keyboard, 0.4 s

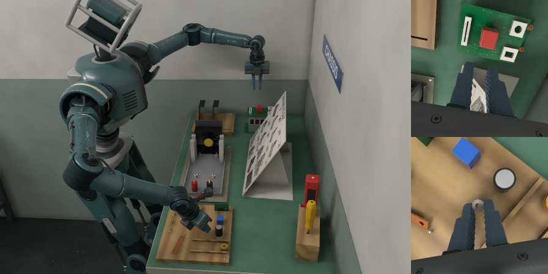R -44 962 1021, 34 88 33, 71 0 -71, 13. L 206 779 1746, 2 100 0, 99 -2 -12, 16. Base. Camera 995, -2 51 86, 100 4 0

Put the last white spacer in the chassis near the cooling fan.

R> a2 r19 w85 q15 x4
